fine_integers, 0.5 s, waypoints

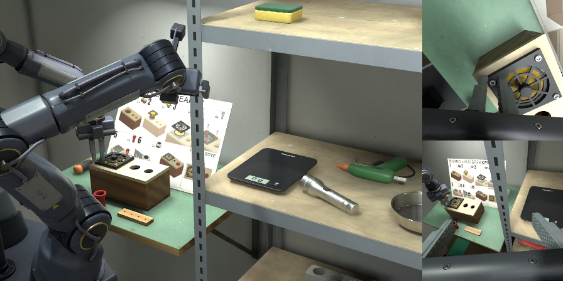R 298 -283 480, 72 48 -50, 51 -86 -9, 110. L 480 218 123, 0 0 -100, 86 -50 0, 14. Base. Camera -610 -1095 876, 72 57 -39, 62 -79 -2
29810,-28271,48020,-23852,-5881,-13385,11000,48029,21799,12301,27216,15663,35,1378,0,0,0

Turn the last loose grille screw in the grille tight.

29815,-28279,48017,-23845,-5886,-13394,11000,48089,21788,12280,15795,27163,39,1372,10,1,0
